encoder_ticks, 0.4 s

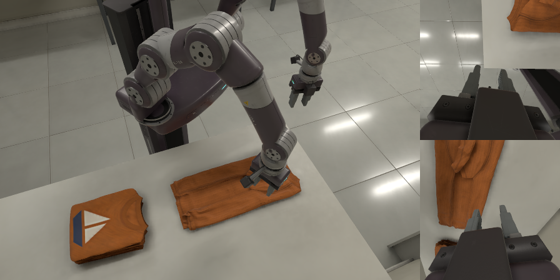R joints -6 31 16 99 0 35 -80, 464 -149 999, 0 0 -100, 100 -8 0, 40. L joints 6 16 26 112 0 26 -48, 385 226 999, -1 0 -100, -67 -75 0, 40. Torso joints 781. Base. Camera 554 -526 1732, -36 46 -82, 79 62 0
1985,2399,2225,3169,2051,2445,1135,40,2121,2228,2349,3318,2043,2348,1505,40,781,0,0,2048

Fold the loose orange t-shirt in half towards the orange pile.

1954,2440,2224,3130,2058,2444,1348,40,2092,2248,2363,3311,2045,2317,1560,40,781,0,0,2048
